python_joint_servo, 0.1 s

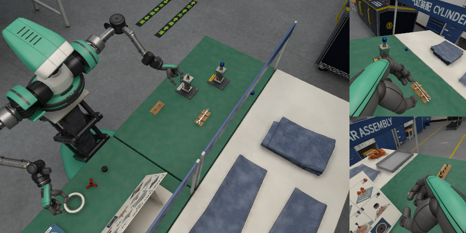R joints 98 95 -91 120 40 -58 127, 532 -442 272, 69 27 -67, 35 -94 -1, 6, tips 17 32 106, 18 62 108, 7 43 74, -9 40 66, -22 39 59. L joints 58 99 -55 121 41 -53 131, 525 454 270, 70 -26 -67, -34 -94 1, 30, tips 15 -24 124, 24 -69 125, 6 -70 125, -10 -40 66, -21 -40 59. Torso joints 270. Base. Camera 1123 -467 1574, -30 45 -84, 82 57 2
right.servo_j([1.704, 1.655, -1.596, 2.102, 0.707, -1.010, 2.222])
right.gripper.move(0.006)
right.move_thumb(0.017, 0.032, 0.106)
right.move_index(0.018, 0.062, 0.108)
right.move_middle(0.007, 0.043, 0.074)
right.move_ring(-0.009, 0.040, 0.066)
right.move_little(-0.022, 0.039, 0.059)
left.servo_j([1.018, 1.722, -0.965, 2.109, 0.718, -0.933, 2.287])
left.gripper.move(0.030)
left.move_thumb(0.015, -0.024, 0.124)
left.move_index(0.024, -0.069, 0.125)
left.move_middle(0.006, -0.070, 0.125)
left.move_ring(-0.010, -0.040, 0.066)
left.move_little(-0.021, -0.040, 0.059)
torso.move(0.270)
base.move(0.000, 0.000, 0.000)

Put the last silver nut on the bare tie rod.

right.move_index(0.018, 0.063, 0.108)
right.move_middle(0.007, 0.044, 0.074)
right.move_ring(-0.010, 0.040, 0.065)
right.move_little(-0.021, 0.039, 0.058)
left.gripper.move(0.043)
left.move_thumb(0.014, -0.006, 0.126)
left.move_index(0.020, -0.089, 0.127)
left.move_middle(0.005, -0.050, 0.108)
